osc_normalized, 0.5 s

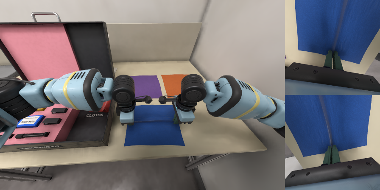R 449 -160 14, 1 1 -100, 100 3 1, 2. L 445 57 14, 1 -1 -100, -100 -4 -1, 5. Base. Head 0 45. Camera 216 0 423, 71 0 -71, 0 -100 0

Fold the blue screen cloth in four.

[0.005, 0.001, -0.006, 0.000, 0.000, 0.000, 1.00, 0.002, 0.000, 0.000, -0.004, 0.001, -0.002, 1.00, 0.000, 0.000, 0.000, 0.000, 0.000]
